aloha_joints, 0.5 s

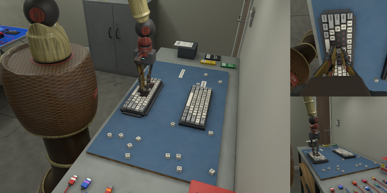R joints -10 11 44 110 -1 15 -66, 429 70 67, 0 0 -100, 97 -24 0, 16. Torso joints 328. Base. Camera 531 -876 657, -9 82 -57, 99 11 0
[-0.174, 0.192, 0.767, 1.914, -0.013, 0.261, -1.147, 0.12, 0.328, 0.000, 0.000, 0.000]

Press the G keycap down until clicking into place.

[-0.174, 0.196, 0.769, 1.912, -0.013, 0.258, -1.147, 0.00, 0.328, 0.000, 0.000, 0.000]
